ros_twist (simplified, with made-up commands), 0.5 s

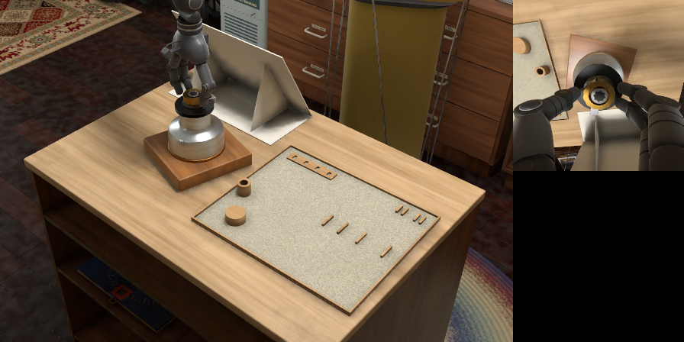R 632 -488 213, -1 -1 -100, -61 -79 1, 62, tips 0 -43 176, 15 42 178, -15 41 178. Base. Camera 2101 -10 1175, -77 -16 -62, -21 98 0

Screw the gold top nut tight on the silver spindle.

twist: {linear: {x: 0.000, y: 0.002, z: 0.000}, angular: {x: 0.02, y: 0.01, z: 1.61}}
gripper: {position: 0.062}
thumb: {thumb_x: 0.000, thumb_y: 0.000, thumb_z: 0.000}
index: {index_x: 0.000, index_y: 0.000, index_z: 0.000}
middle: {middle_x: 0.000, middle_y: 0.000, middle_z: 0.000}
cmd_vel: {linear: {x: 0.000, y: 0.000}, angular: {z: 0.000}}
